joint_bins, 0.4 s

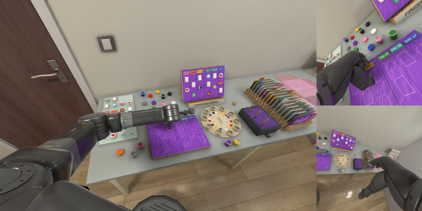R joints 6 132 31 99 123 -78 28, 365 -320 583, 0 0 -100, 100 0 0, 96, tips 15 -12 123, 21 106 124, 4 106 125, -13 107 122, -28 104 102. L joints 50 26 -70 92 22 -92 91, 498 131 28, -7 -5 -100, -84 -53 9, 10, tips 18 -29 106, 18 -65 108, 6 -43 74, -10 -40 66, -21 -39 59. Torso joints 331. Base. Head 20 46. Camera 75 27 643, 64 24 -72, 35 -94 -1

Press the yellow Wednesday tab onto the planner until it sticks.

128 128 128 128 128 128 128 255 128 128 128 128 128 128 128 128 128 128 128 128 128 128 128 126 127 127 125 126 132 129 26 128 128 128 127 128 128 128 128 128 128 128 128 128 128 128 128 128 128 128 128 128
